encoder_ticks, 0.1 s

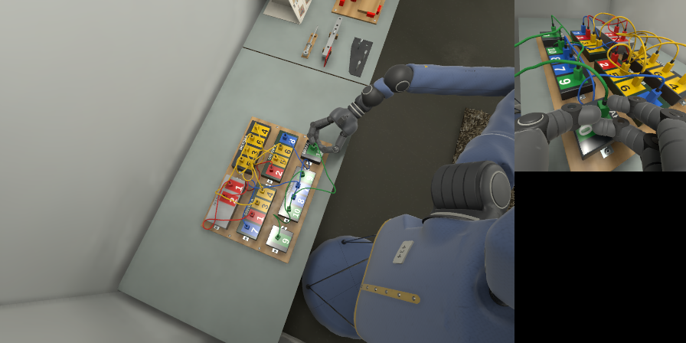R joints 122 118 -131 138 -46 14 141, 457 -371 929, 46 71 -53, 86 -50 8, 0, tips 0 -11 159, 15 18 165, -15 0 157. Torso joints 666. Base. Camera 434 118 2005, 17 -28 -95, -92 -39 -5
3439,3394,561,3615,1530,2212,3653,0,0,-11,159,15,18,165,-15,0,157,666,0,0,2048

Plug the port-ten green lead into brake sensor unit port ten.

3443,3396,556,3617,1532,2206,3657,0,0,-2,153,15,1,156,-15,-2,156,664,0,0,2048
